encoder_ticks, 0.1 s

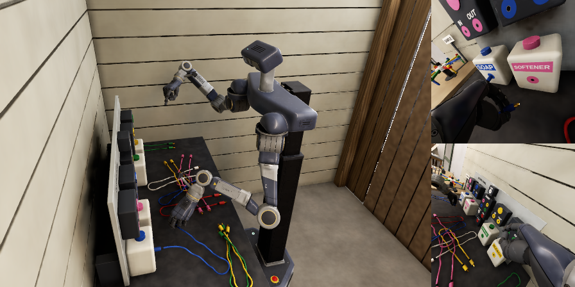R joints 82 69 -38 80 105 -103 -35, 406 -429 332, 12 32 -94, 76 58 30, 0, tips 33 78 94, 29 110 121, 6 41 64, -10 38 59, -22 37 54. L joints 67 31 -90 110 -5 -85 78, 487 239 63, 21 -12 -97, -71 -70 -7, 8, tips 15 -35 124, 24 -59 125, 6 -57 125, -10 -41 58, -21 -40 52. Torso joints 605. Base. Camera 567 1184 1014, -22 -83 -51, -97 24 2
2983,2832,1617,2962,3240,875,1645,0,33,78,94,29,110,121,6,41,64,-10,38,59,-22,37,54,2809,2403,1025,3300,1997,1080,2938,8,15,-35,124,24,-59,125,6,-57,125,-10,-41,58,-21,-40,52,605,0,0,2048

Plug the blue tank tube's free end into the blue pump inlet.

2983,2832,1617,2961,3240,875,1645,0,33,79,95,29,110,121,6,41,64,-10,38,59,-22,37,54,2797,2412,1038,3308,2006,1066,2937,0,16,-50,119,22,-51,122,6,-50,121,-11,-42,57,-21,-40,52,605,0,0,2048
